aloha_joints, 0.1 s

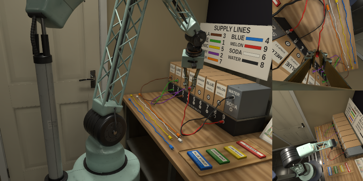R joints 71 11 120 22 34 -53, 311 -590 239, 29 -19 -94, 57 82 1, 15. Torso joints 24. Base. Camera -791 156 638, 89 -32 -32, -33 -94 2
[1.238, 0.197, 2.091, 0.390, 0.599, -0.926, 0.08, 0.024, 0.000, 0.000, 0.000]

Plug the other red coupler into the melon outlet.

[1.232, 0.179, 2.097, 0.296, 0.568, -0.697, 0.00, 0.024, 0.000, 0.000, 0.000]
